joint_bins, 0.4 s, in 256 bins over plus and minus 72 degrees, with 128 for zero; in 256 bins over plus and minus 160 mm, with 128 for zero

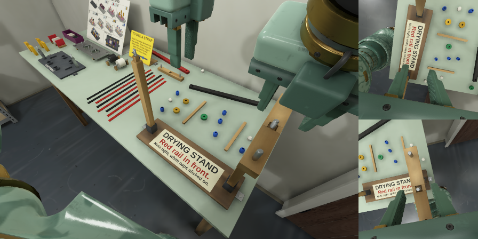R joints 136 17 -84 120 -109 119 -102, 345 -40 1169, 35 -9 -93, -26 -97 -1, 46. L joints 131 36 -95 103 -103 121 100, 435 152 1160, 0 1 -100, 96 -27 -1, 34. Torso joints 296. Base. Head 24 50. Camera 152 32 1327, 58 26 -77, 41 -91 0

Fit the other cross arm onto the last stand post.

133 127 129 124 131 131 124 108 128 128 128 128 128 128 128 79 128 128 128 128 128 128
